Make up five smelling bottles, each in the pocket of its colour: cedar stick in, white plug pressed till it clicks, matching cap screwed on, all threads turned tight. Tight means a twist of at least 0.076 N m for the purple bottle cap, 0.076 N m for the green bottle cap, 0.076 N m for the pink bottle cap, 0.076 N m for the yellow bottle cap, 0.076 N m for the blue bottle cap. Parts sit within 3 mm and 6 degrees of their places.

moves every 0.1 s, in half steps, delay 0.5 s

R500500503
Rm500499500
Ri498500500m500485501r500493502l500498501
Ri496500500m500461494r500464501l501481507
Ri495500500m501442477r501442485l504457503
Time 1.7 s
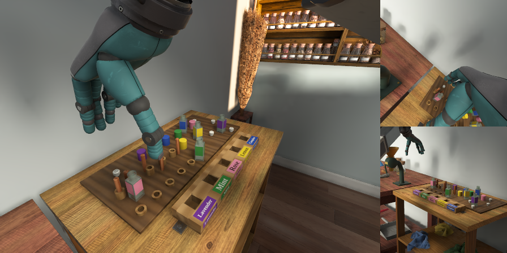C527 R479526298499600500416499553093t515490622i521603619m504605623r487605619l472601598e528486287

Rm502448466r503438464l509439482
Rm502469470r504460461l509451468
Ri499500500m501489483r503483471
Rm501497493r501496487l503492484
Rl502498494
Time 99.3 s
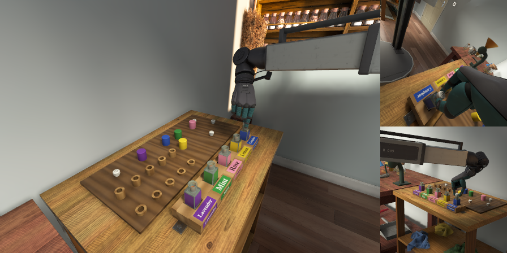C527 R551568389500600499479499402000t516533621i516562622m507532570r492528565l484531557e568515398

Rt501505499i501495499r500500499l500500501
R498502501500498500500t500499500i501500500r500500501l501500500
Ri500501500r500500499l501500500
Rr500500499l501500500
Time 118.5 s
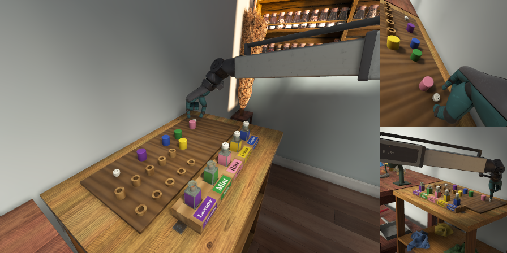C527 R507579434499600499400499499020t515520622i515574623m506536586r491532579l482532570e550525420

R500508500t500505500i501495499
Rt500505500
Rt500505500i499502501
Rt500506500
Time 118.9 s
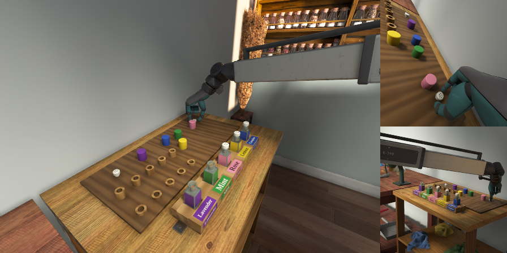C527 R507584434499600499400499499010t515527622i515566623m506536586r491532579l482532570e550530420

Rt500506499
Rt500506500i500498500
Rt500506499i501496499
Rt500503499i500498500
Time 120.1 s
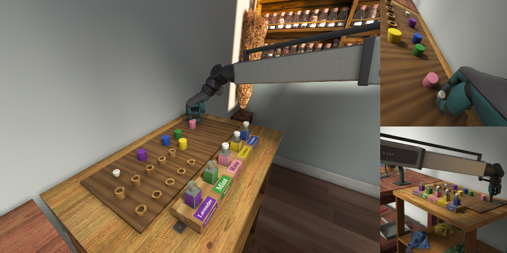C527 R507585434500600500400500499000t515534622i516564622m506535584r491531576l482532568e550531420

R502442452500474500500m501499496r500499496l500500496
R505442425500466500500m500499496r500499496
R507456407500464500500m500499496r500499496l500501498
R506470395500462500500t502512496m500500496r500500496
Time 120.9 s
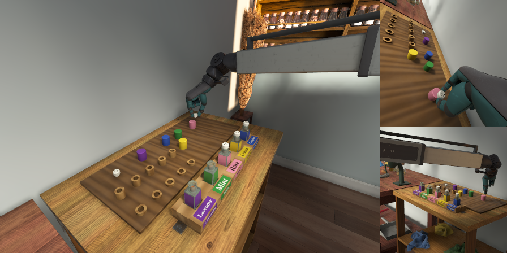C527 R508572422500600500403500477000t515535622i516563622m507532574r492529568l483531558e550520415

R508486391497462500500
R506486392497462500500
R505486390497460500500
R508488391499460498500
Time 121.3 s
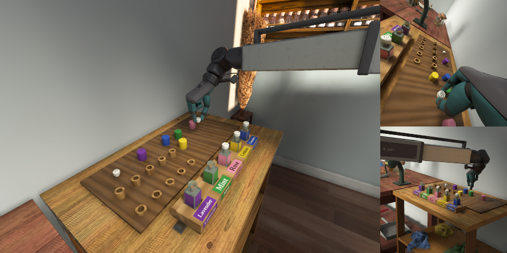C527 R510568399499600501413500450000t515535622i516563622m507532571r492529565l483531557e549515400

R508488391499462498500
R506488392497462500500
R506492392497462500500
R505506408498466501500
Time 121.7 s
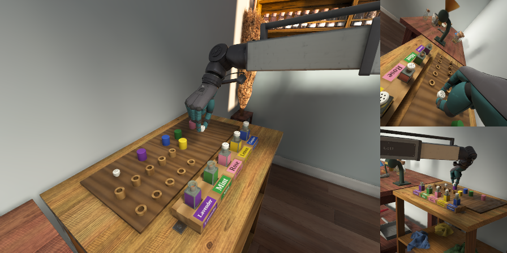C527 R511565375500600500431500428000t515535622i516563622m507532570r492528564l483531557e547512383

R504518433500474500500
R500518463499484498500
R501508487
hold
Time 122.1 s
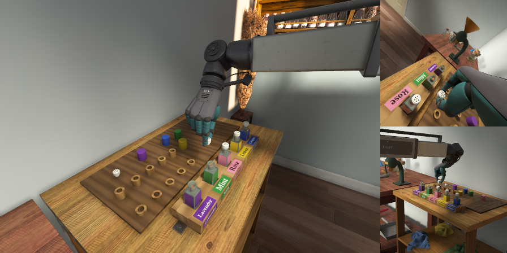C527 R513562351500600500455500411000t515535622i516563622m507532570r492528564l483531557e543510365

hold
R500504503497500502500
R500508503
R500512503497500502500
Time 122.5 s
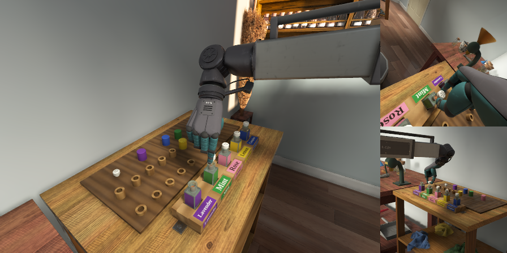C527 R514565338500600500470501405000t515535622i516563622m507532570r492528564l483531557e540512353

R500514503
R501512502
R500508500
hold
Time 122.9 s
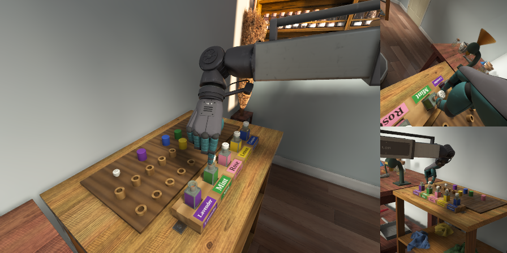C527 R514565338499600499470499405000t515535622i516563622m507532570r492528564l483531557e540512354

hold
hold
hold
hold
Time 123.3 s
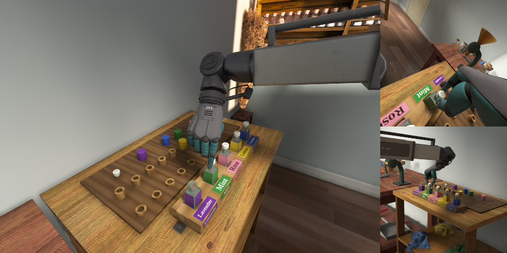C527 R514568338499600498470498405000t515535622i516563622m507532570r492528564l483531557e540515354

Rt501507498i501493499r500500499
Rt500501500i500499500r500500499
R500500503500498500500t500499500i500501500r499500500
Rr499500500
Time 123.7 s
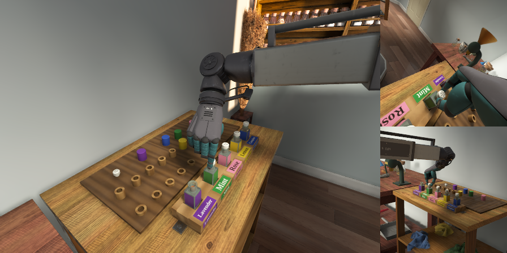C527 R514568338498600498470498405000t515535622i516563622m507532570r492528564l483531557e540515354

Rt500499500i500501500r500500499
Rt500499500i500501500r500500499
Rt500495500i500505500
R492484503499506498500t500489500i500512500m500501507r500500504l500499505
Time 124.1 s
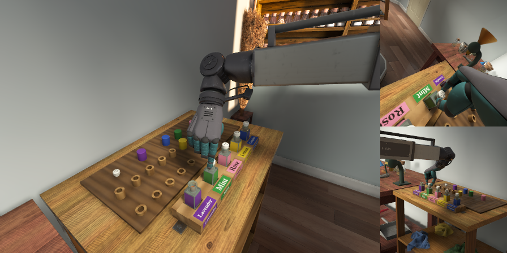C527 R514568338498600498470498405000t515534622i516564623m507532570r492528564l483531557e540515354

R479464505499512498500t500489500r500502509l500499507
R454468508500522500500i499507500m499503512l500500506
R426490514502532499500i499501500m499502507r500501504l500500506
R411508517502538499500m499502505r499501505l500502507
R410516518501540502500i500498500m500501503r499501505l500502507
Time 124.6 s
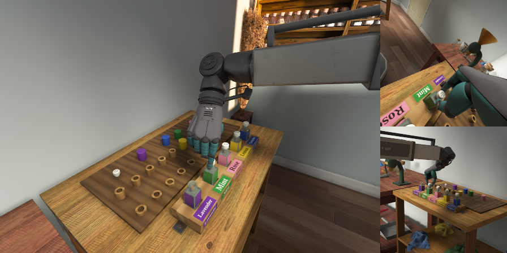C527 R513568338499600498470498404005t515530622i516568623m507532570r492528565l483531557e540514355

R408518517501540502500m500501503r499501503l500502504
R408518517501540502500m500501503r500501501l500501502
R410520518501540502500m500501503
R410520518501540502500l500500501
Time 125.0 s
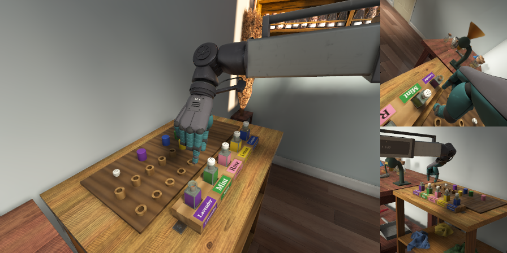C527 R502563340500600499453499412020t515521622i515577623m506535581r492530573l483531565e531511355

R410520518501538502500
R411522517501538502500l500500501
R411524517501540502500
R413526516501540502500
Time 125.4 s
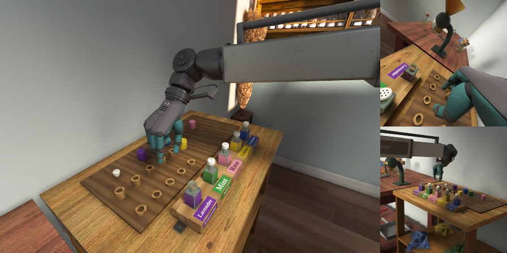C527 R482567344500600499429499429020t515520622i515575623m506536585r491531578l482532569e519515355

R425532515501536502500
R444538511501528502500
R469530508501518502500
hold
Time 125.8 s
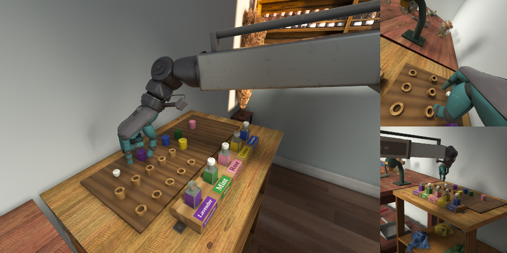C527 R462571347500600500412500452020t515520622i515575623m506536586r491532578l482532570e506519354

R498502501
R501500502500500500500
hold
hold
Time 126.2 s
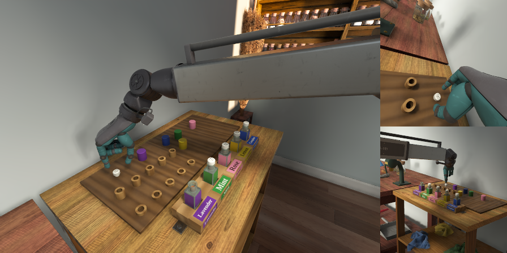C527 R448577349500600500404500473020t515520622i515575623m506536586r491532578l482532570e497524352

hold
hold
hold
R501508502t500503500i500491500
R502518503t500505500i500489499
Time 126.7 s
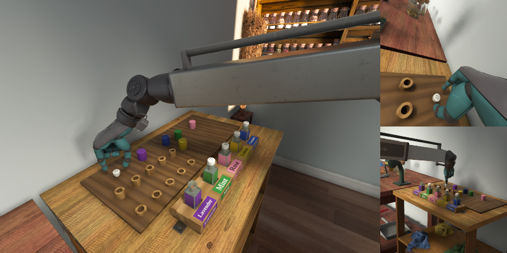C527 R447579350499600500403499476020t515520622i515575623m506536586r491532578l482532570e496525351

R502522503500502500500t500505500
R501522502t500505500i501494500
R500518500t500505500i500498500
R500512500t500505500
Rt500505500i500497500
Rt500505500i501496499
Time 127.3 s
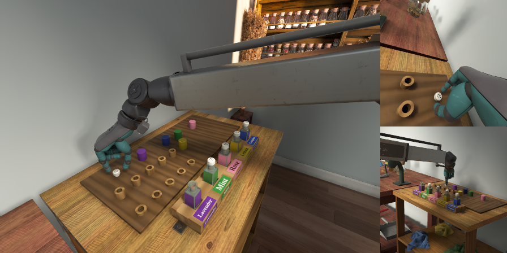C527 R447582350499600500403499477011t515524622i515565623m506536586r491532578l482532570e496528351

Rt500506499i501495499
Rt500504499i500498500
R500502503t501508497i501494499m500499498r500499498l501500499
Rt501512496i501489498m500498496r500499496l501499496
